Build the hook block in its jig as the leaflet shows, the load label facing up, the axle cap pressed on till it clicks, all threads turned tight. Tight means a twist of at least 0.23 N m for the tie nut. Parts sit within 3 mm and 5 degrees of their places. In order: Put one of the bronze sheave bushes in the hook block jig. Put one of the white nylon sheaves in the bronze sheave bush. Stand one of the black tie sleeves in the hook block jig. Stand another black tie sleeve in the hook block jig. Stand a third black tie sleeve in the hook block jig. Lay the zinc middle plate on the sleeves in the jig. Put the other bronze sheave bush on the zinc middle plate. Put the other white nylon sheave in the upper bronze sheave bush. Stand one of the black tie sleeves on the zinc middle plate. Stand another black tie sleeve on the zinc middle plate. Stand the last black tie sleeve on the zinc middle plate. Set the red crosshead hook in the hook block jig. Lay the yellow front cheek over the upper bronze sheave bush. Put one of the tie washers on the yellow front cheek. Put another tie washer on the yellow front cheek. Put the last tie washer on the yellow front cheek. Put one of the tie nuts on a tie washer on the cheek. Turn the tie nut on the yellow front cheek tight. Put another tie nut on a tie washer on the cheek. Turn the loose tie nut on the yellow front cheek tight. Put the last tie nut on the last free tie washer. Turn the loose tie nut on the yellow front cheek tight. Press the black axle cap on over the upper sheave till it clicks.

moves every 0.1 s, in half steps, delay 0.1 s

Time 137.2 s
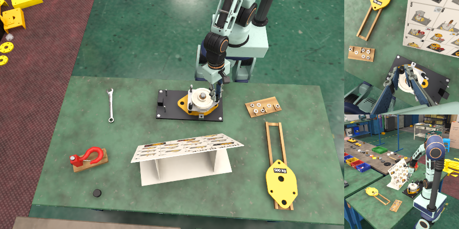C564 R542725385513597482420500440019e565596454

R425488570
R424496570
R427512567
R440528555
R467540531
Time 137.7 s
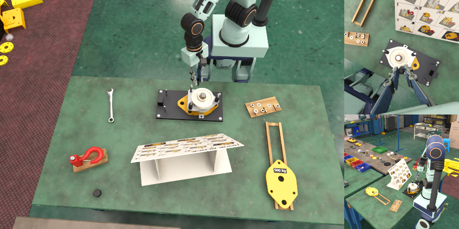C564 R522723404513597482420500440019e564596459

R488540510
R499522502
R500506500502500501500
hold
hold
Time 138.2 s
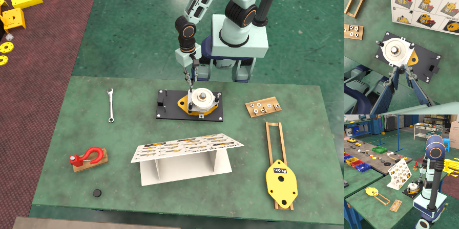C564 R518731409512598483420500440019e558597455

hold
R501510498
R501522498
R503524499
R500520500
